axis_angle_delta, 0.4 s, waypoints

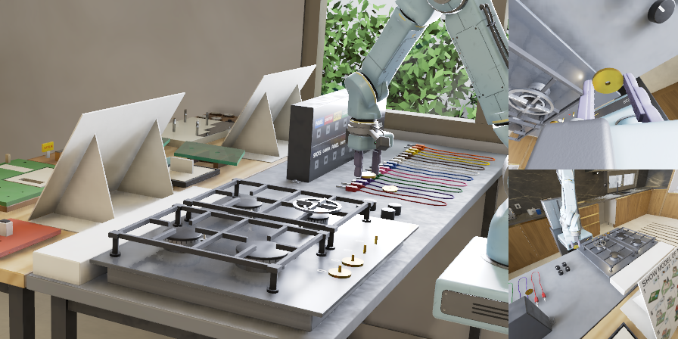R 448 -89 143, 0 -1 -100, -49 -87 1, 39. Base. Camera -160 1706 585, 43 -87 -23, -89 -45 5

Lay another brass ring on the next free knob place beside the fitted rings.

position: -4.9 14.5 0.0; rotation: 0.60 0.49 0.64 0.1; gripper: 3.1
